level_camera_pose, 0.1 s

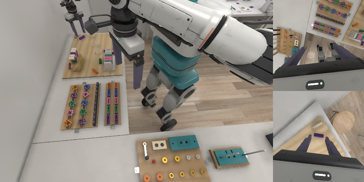R -449 626 993, -1 100 0, 62 1 79, 62. L -27 364 329, 0 100 0, -52 0 86, 128. Base. Camera 1532, 2 83 56, 100 -2 0
R388656498499600500562501579062 L493591332500600500448500586128 B500500500

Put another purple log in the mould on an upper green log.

R387659498501600500563500578062
